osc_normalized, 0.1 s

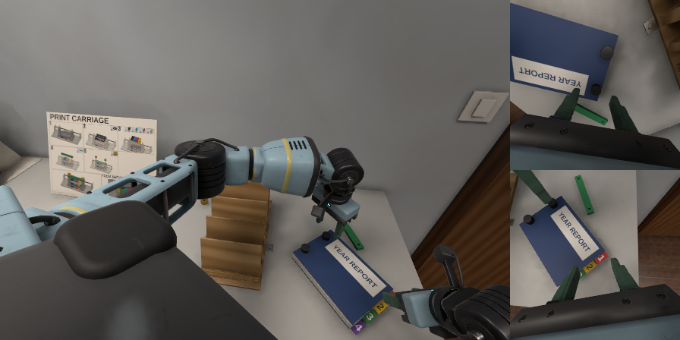R 496 -46 99, 39 34 -85, 71 -70 5, 57. L 572 161 91, 4 -3 -100, 30 95 -1, 55. Base. Head 40 38. Camera 123 54 619, 60 50 -62, 64 -77 0

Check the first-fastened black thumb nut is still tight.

[-0.046, -0.097, 0.078, -0.042, -0.015, -0.023, -0.12, -0.060, 0.004, 0.126, -0.033, -0.076, 0.062, -0.06, 0.000, 0.000, 0.000, 0.000, 0.000]
